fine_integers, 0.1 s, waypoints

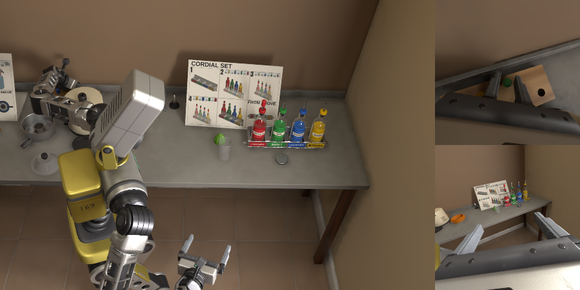R 250 -323 300, 65 75 -16, 76 -64 7, 110. L 18 797 52, 45 38 -81, 64 -76 0, 29. Base. Camera -73 -990 1588, 29 60 -75, 93 -36 6
25018,-32291,30009,-18531,-9315,-16364,11000,1770,79667,5187,-26290,-9606,-8569,2894,0,0,0

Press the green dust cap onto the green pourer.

25025,-32323,30005,-18531,-9310,-16369,11000,1770,79667,4987,-26271,-9613,-8545,2894,-64,0,0
